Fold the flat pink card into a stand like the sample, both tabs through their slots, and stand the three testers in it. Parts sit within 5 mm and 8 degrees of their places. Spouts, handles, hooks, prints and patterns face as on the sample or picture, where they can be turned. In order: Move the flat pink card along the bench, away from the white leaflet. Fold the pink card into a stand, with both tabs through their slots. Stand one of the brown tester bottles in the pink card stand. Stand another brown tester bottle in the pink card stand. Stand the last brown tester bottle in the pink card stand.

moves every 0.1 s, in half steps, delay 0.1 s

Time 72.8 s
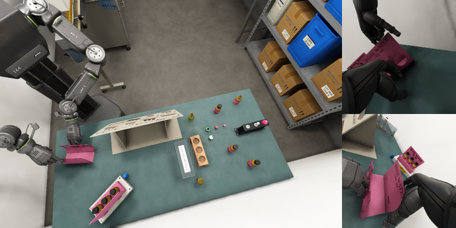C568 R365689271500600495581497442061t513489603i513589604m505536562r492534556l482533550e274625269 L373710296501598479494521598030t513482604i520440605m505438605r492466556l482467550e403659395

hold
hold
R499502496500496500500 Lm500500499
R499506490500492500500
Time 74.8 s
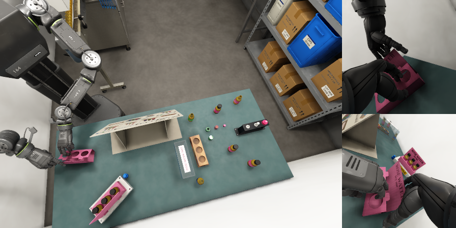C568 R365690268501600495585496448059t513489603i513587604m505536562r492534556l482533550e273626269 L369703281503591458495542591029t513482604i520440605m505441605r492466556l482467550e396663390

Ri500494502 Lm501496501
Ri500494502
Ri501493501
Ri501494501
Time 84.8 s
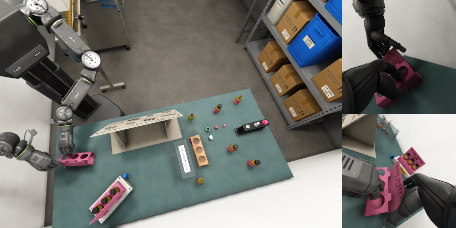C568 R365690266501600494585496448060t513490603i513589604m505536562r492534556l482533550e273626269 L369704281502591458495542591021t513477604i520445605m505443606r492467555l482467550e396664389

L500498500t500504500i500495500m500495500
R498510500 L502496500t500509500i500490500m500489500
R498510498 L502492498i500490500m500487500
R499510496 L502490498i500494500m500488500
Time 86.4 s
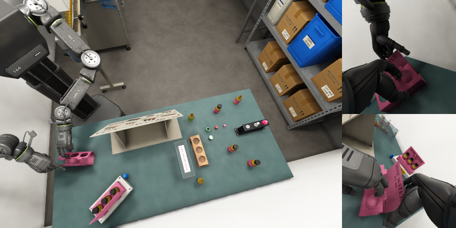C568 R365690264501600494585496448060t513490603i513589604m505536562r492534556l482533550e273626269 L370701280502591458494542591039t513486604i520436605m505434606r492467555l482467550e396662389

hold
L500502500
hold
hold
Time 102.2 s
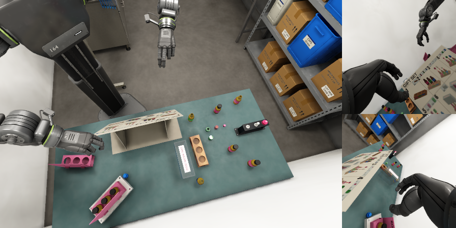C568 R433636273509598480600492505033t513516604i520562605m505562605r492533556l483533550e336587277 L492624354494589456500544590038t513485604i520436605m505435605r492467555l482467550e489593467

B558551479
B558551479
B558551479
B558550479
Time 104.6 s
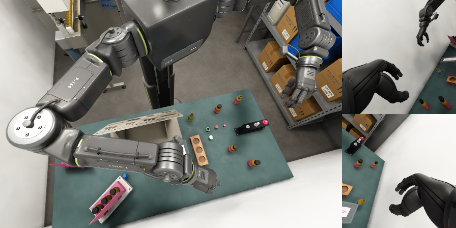C568 R525636247504598478598492481033t513516604i520562605m505562605r492533556l483533550e428587274 L601624311483589458521544587038t513485604i520436605m505435605r492467555l482467550e621593424

hold
hold
hold
hold
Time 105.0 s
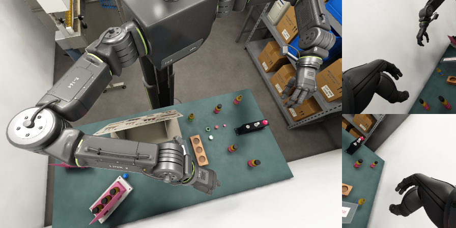C568 R526636247504598478598492481033t513516604i520562605m505562605r492533556l483533550e428587274 L602624311483589459521544587038t513485604i520436605m505435605r492467555l482467550e621593423

R506500519496490501500
R518502536492480503500
R534504565485468506500
R548504587481460508500
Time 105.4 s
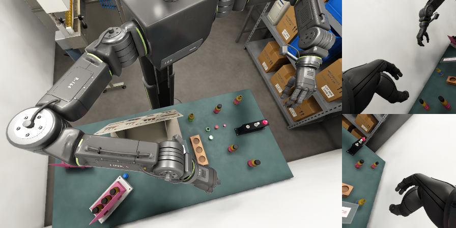C568 R526636248504597477599493485033t513516604i520562605m505562605r492533556l483533550e429587273 L602624311483589458521544587038t513485604i520436605m505435605r492467555l482467550e621593424

R556504604479454509500
R558506614481452508500e561486481
R558510618483452506500
R556516618483450504500
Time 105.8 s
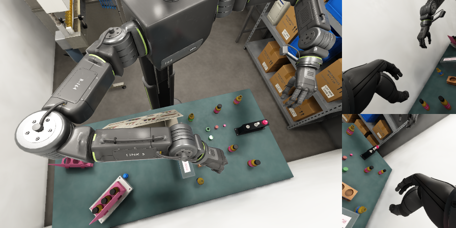C568 R533637259505595469600496504033t513516604i520562605m505562605r492533556l483533550e435586271 L602624311483589459521544587038t513485604i520436605m505435605r492467555l482467550e621593423

R552522615486450502500
R550528615488448502500
R548534613490448501500
R546536613490448499500e580510490
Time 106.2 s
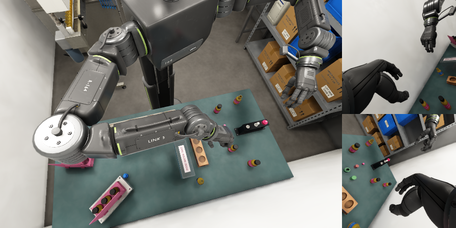C568 R544640279512592463594501533033t513516604i520562605m505562605r492533556l483533550e446585268 L602624311483589458521544587038t513485604i520436605m505435605r492467555l482467550e621593423

R544542612492446497500e578514492
R542544612495446495500e581520496
R542548612497446496500e585526499
R542552612497448496500e590532503
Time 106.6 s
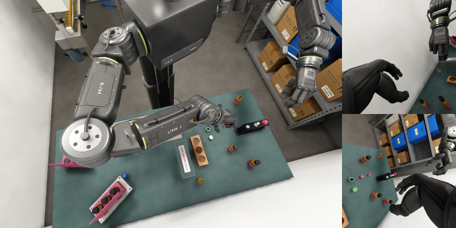C568 R552646295523590463582503558033t513516604i520562605m505562605r492533556l483533550e458587267 L602624311483589458521544587038t513485604i520436605m505435605r492467555l482467550e621593423

R540556612499448494500e590534507
R540560614499448494500
R538564614501446494500
R538568612501446494500
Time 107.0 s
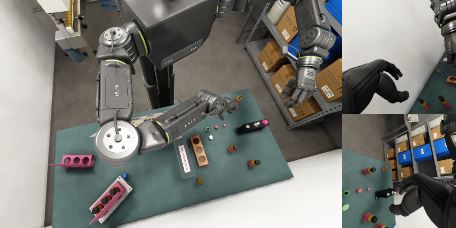C568 R559654312534589469563502578033t513516604i520562605m505562605r492533556l483533550e472592267 L602624311483589458521544587038t513485604i520436605m505435605r492467555l482467550e621593424

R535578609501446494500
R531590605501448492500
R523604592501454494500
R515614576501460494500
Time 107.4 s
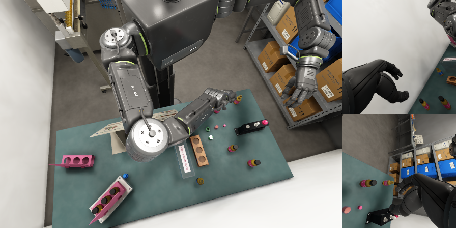C568 R565664327543588479542501591033t513516604i520562605m505562605r492533556l483533550e487598271 L602624311483589458521544587038t513485604i520436605m505435605r492467555l482467550e621594424

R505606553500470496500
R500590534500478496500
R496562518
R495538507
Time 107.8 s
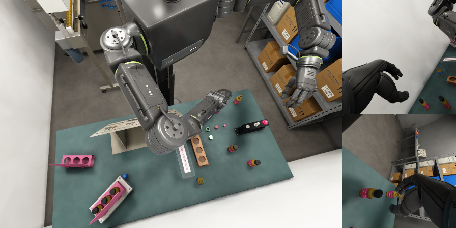C568 R568680338548587489523500597033t513516604i520562605m505562605r492533556l483533550e497605277 L602624311483589458521544587038t513485604i520436605m505435605r492467555l482467550e621594423

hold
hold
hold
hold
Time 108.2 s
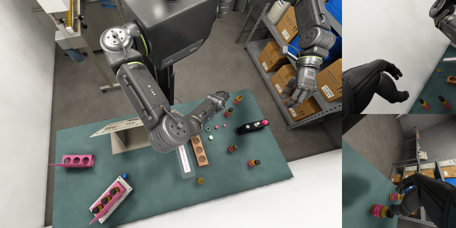C568 R568687340549586491519500598033t513516604i520562605m505562605r492533556l483533550e499608278 L602624311483589458521544587038t513485604i520436605m505435605r492467555l482467550e621594423

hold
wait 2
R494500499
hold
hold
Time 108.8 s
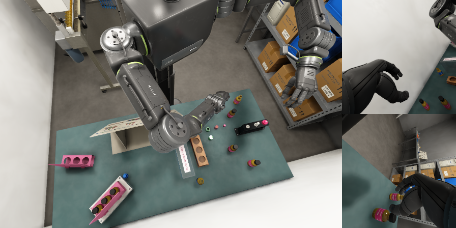C568 R568687340549586491519500598033t513516604i520562605m505562605r492533556l483533550e499608278 L602624311483589458521544587038t513485604i520436605m505435605r492467555l482467550e621594423

hold
R496498501
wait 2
R514494500498504504500
R537490495493510507500e536480521
R570486485493514507500e549482530
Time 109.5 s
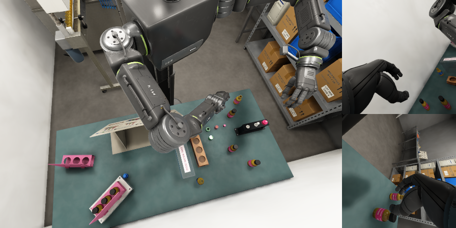C568 R569687339549587490520500598033t513516604i520562605m505562605r492533556l483533550e499608278 L602624311483589458521544587038t513485604i520436605m505435605r492467555l482467550e621594423

R592486475493516505500e544498532
R589492469500510498500e525524523
R569500466505506493500
R542506473507502491500
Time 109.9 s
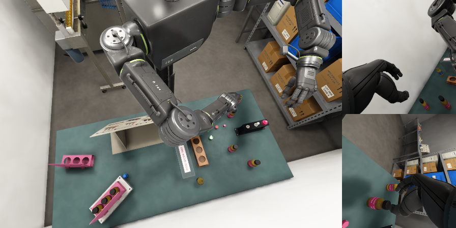C568 R582685335545588484526504596033t513516604i520562605m505562605r492533556l483533550e505607282 L602624312483589458521544587038t513485604i520436605m505435605r492467555l482467550e621593423

R518508482
R505506493
hold
hold
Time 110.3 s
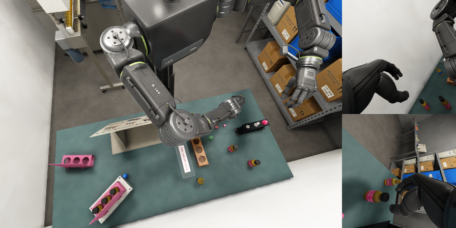C568 R586686332548587487527500596033t513516604i520562605m505562605r492533556l483533550e504612283 L602624311483589458521544587038t513485604i520436605m505435605r492467555l482467550e621593423

hold
hold
hold
R496512501
R498524502
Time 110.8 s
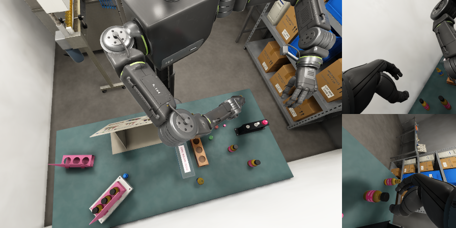C568 R586687332548587487527500596033t513516604i520562605m505562605r492533556l483533550e504612283 L602624311483589458521544587038t513485604i520436605m505435605r492467555l482467550e621593423

R498536504
R498538504
R496538501
R496534501
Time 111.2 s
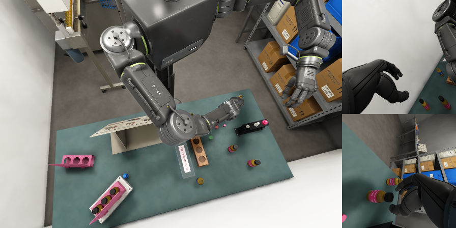C568 R586691333548587487527500596033t513516604i520562605m505562605r492533556l483533550e504616284 L602624311483589458521544587038t513485604i520436605m505435605r492467555l482467550e621593423

hold
R496512501
hold
hold
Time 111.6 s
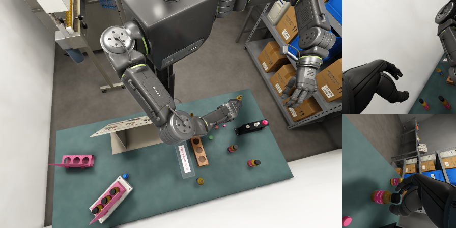C568 R586695333548587487527500596033t513516604i520562605m505562605r492533556l483533550e504620285 L602624311483589458521544587038t513485604i520436605m505435605r492467555l482467550e621593423

hold
Rt500502500i500497500m500497500l499500500
Rt500504500i500495500m500495500
Rt500504500i500495500m500495500
Rt500504500i500495500m500495500
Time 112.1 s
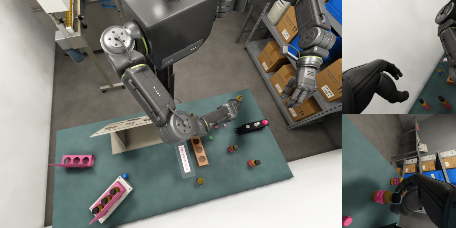C568 R586696333548587487527500596030t513518604i520560605m505560605r492533556l482533550e504620286 L602624311483589458521544587038t513485604i520436605m505435605r492467555l482467550e621593423

Rt500504500i500496500m500496500
Rt500504500
Rt499500500i500499500m500499500
Rt500504499i500497499m500498499r500501499l501500499
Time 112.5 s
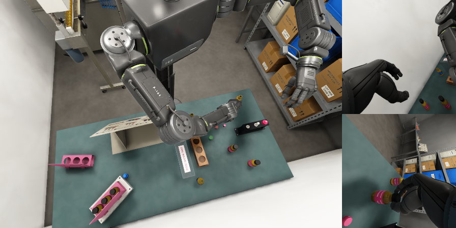C568 R586696333548587487527500596020t513522604i520555606m505555605r492533556l482533550e504620286 L602624311483589458521544587038t513485604i520436605m505435605r492467555l482467550e621593423

Rt501508498i500495498m500496498r500500497l501500498
hold
R496496500t501508498i499495499m500496499l501500498
R493478493r500500498l500500498
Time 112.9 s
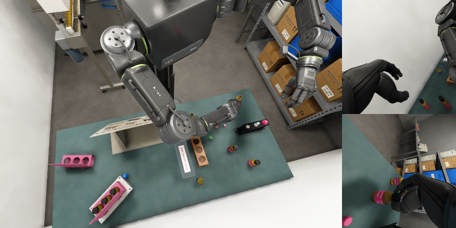C568 R586696333548587487527500596018t513523604i520554605m505554604r492533553l483533548e504620286 L602624311483589458521544587038t513485604i520436605m505435605r492467555l482467550e621593423

R490460483r500500498e492466481
R485444476r500500498l500500498e489454474
R483440474500502500500r500500498e481454471
R486454480e484470480
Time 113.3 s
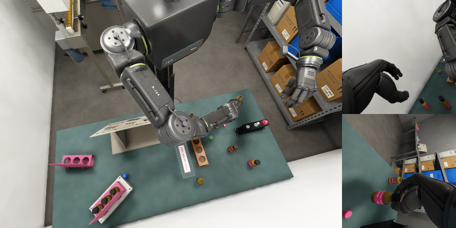C568 R585690330548586487527500596018t513523604i520554605m505553605r492533551l482533546e503616283 L602624311483589458521544587038t513485604i520436605m505435605r492467555l482467550e621593423

Rr499500498l500500498
R495486495
hold
hold
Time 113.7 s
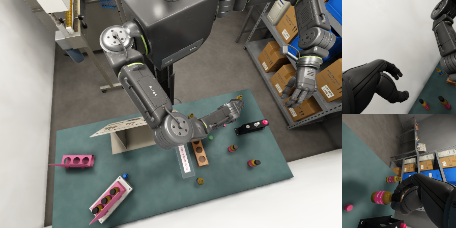C568 R584686328548587486527500596018t513523604i520554605m505553605r492533549l482533544e501612281 L602624311483589458521544587038t513485604i520436605m505435605r492467555l482467550e621593423

Rr500501499l500501499
R494494499
R487478488
R479454475500502500500
R465426455500504500500
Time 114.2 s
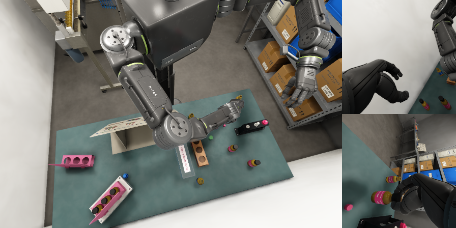C568 R584685327548587486527500596018t513523604i520554605m505553605r492534548l482534543e500611280 L602624311483589458521544587038t513485604i520436605m505435605r492467555l482467550e621593423

R451406439502506500500r500501499l500501499e430438451
R435398425502508500500e408434446
R419400419502508500500e390438448
R408410414502510500500e377452454
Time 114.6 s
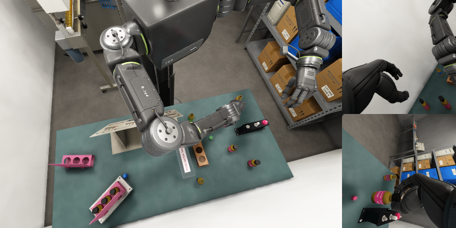C568 R578673319548587485530499595018t513523604i520554605m505553605r492535547l482535543e492603274 L602624311483589458521545587038t513485604i520436605m505435605r492467555l482467550e621593423

R396422412504510500500r500501500e364466463
R388436411504512500500e352478471
R380448412504512500500e345488483
R374462414504512500500e340494494
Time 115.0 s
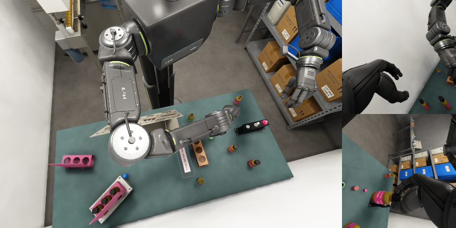C568 R564660306547587484535498594018t513523604i520554605m505553605r492535547l482535542e472596267 L602624311483589458521545587038t513485604i520436605m505435605r492467555l482467550e621593424

R370470413504512500500
R368482415504514500500
R365490417504514500500
R363498418502514500500e351512544
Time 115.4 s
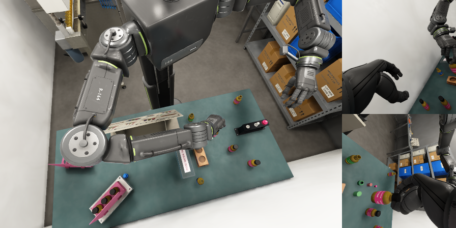C568 R545655293546587483541496591018t513523604i520554605m505553605r492536547l482535542e447596268 L602624311483589458521544587038t513485604i520436605m505435605r492467555l482467550e621593424

R361502422502514500500e356508554
R360504424502514500500e367504562
R358504426504514500500e379502567
R358504428504516500500
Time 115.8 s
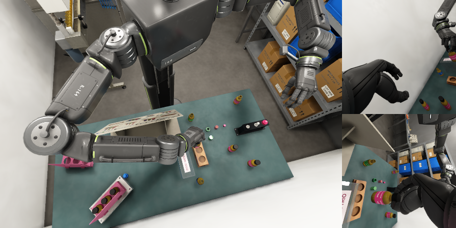C568 R524655281546587481548494588018t513523604i520554605m505553605r492536547l482535542e425597275 L602624311483589458521544587038t513485604i520436605m505435605r492467555l482467550e621593424

R356504429504516500500
R355504433504518502500
R355504435504518502500
R352504439502520502500
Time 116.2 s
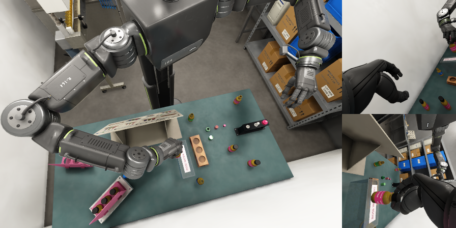C568 R503656270544587479555493583018t513523604i520554605m505553605r492536547l482535542e408597287 L602624311483589458521544587038t513485604i520436605m505435605r492467555l482467550e621593423

R352502443502520502500
R349502447502522502500
R349500453502524502500
R346500456502524502500
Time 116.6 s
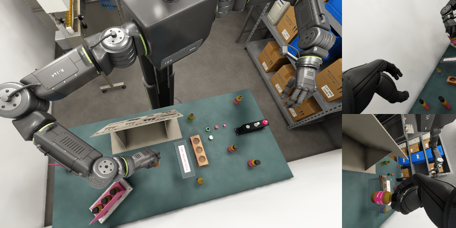C568 R481656261542588475563492577018t513523604i520554605m505553605r492536547l482535542e397596299 L602624311483589458521544587038t513485604i520436605m505435605r492467555l482467550e621593423

R345500464502526502500e459496571 Le502500498
R342500472502528502500e465498572
R341498480500530502500e465498572
R342498490500530504500e470498577
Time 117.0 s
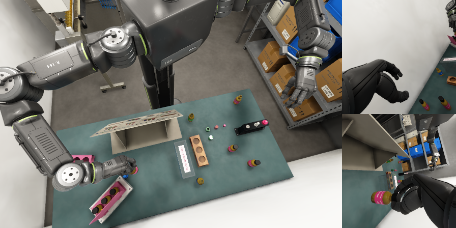C568 R461656256538588472571491570018t513523604i520554605m505553605r492536547l482535542e391595310 L602624311483589458521544587038t513485604i520436605m505435605r492467555l482467550e621593423

R343496500500532504500
R343496513500534504500
R346494525498534504500
R350494542497536506500
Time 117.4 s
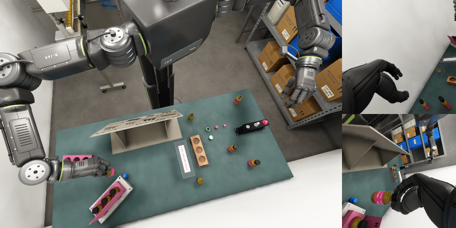C568 R434656254532588465583492556018t513523604i520554605m505553605r492536547l482535542e386595322 L601624311483589459521544587038t513485604i520436605m505435605r492467555l482467550e621593423

R354492558497536506500
R362492573497538506500
R368498584495538505500
R379522584495540507500
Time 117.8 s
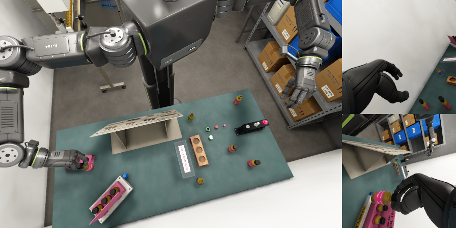C568 R412655261523588459592495539018t513523604i520554605m505553605r492536547l482535542e383594337 L601624311483589459521544587038t513485604i520436605m505435605r492467555l482467550e621593423

R390550575495540507500
R415586550497534506500
R441614523498528504500
R470622500498520504500e502552486
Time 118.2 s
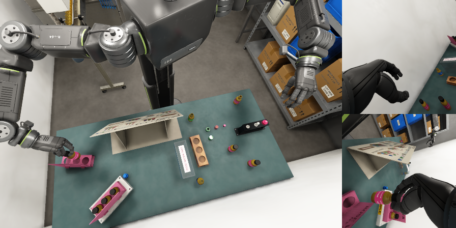C568 R394660272511588453598498520018t513523604i520554605m505553605r492536547l482535542e383595351 L601624312483589458521544587038t513485604i520436605m505435605r492467555l482467550e621593423

R488612486500514504500e502550470
R498584486
R501556490
R502532496
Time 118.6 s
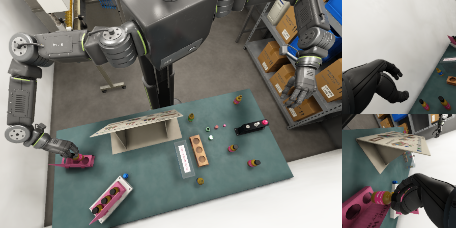C568 R390677271506587452599499511018t513523604i520554605m505553605r492536547l482535542e384603349 L601624311483589458521544587038t513485604i520436605m505435605r492467555l482467550e621593423

hold
hold
hold
R500500502
